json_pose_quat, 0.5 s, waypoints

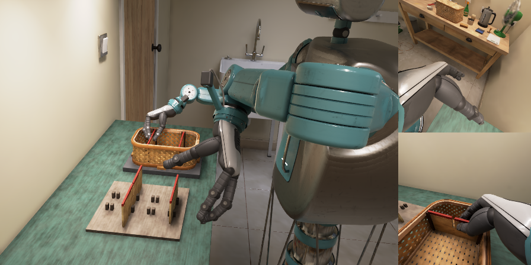R 563 -283 86, 5 62 -78, 100 -4 3, 0, tips 15 38 124, 21 53 126, 4 54 125. L 370 380 298, 72 31 -62, 62 -69 38, 96, tips 15 12 123, 21 -106 124, 4 -106 125. Base. Camera 325 898 623, 5 -92 -39, -99 -8 7
{"right": {"position": [0.563, -0.283, 0.086], "rotation": [0.219, -0.679, -0.656, -0.246], "gripper": 0.000, "thumb": [0.015, 0.038, 0.124], "index": [0.021, 0.053, 0.126], "middle": [0.004, 0.054, 0.125]}, "left": {"position": [0.370, 0.380, 0.298], "rotation": [0.022, 0.809, 0.393, 0.436], "gripper": 0.096, "thumb": [0.015, 0.012, 0.123], "index": [0.021, -0.106, 0.124], "middle": [0.004, -0.106, 0.125]}, "base": [0.000, 0.000, 0.000]}

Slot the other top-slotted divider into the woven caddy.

{"right": {"position": [0.563, -0.283, 0.092], "rotation": [0.219, -0.680, -0.656, -0.245], "gripper": 0.001, "thumb": [0.016, 0.037, 0.124], "index": [0.021, 0.054, 0.126], "middle": [0.004, 0.055, 0.125]}, "left": {"position": [0.370, 0.381, 0.298], "rotation": [0.023, 0.807, 0.392, 0.441]}, "base": [0.000, -0.001, 0.000]}
